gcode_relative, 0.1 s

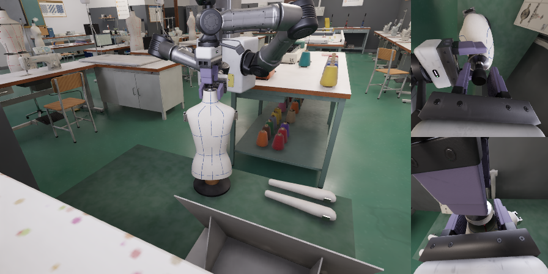R 524 265 407, 90 38 -20, 39 -92 1, 54. L 526 265 459, 0 0 -100, 98 21 0, 36. Base. Camera 1167 736 647, -70 -54 -46, -60 80 -3

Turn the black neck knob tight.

T1 G91 G1 X0.0 Y0.0 Z0.0 A0.0 B0.0 C0.0 S44.5
T2 G91 G1 X0.0 Y0.0 Z0.0 A0.0 B0.0 C0.0 S22.9
